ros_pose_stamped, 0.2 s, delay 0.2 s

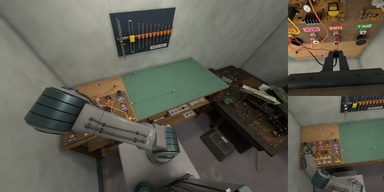R 546 419 144, 61 1 -79, -4 100 -2, 13. Base. Camera -6 122 745, 58 -23 -78, -37 -93 0
pose: {position: {x: 0.5458, y: 0.4188, z: 0.1441}, orientation: {x: -0.020, y: 0.946, z: -0.001, w: 0.324}}
gripper: {position: 0.0130}
base: {forward: 0.0000, left: 0.0000, turn_left: 0.000}

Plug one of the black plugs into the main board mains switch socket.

pose: {position: {x: 0.4501, y: 0.4240, z: 0.1230}, orientation: {x: -0.018, y: 0.946, z: -0.004, w: 0.323}}
gripper: {position: 0.0000}
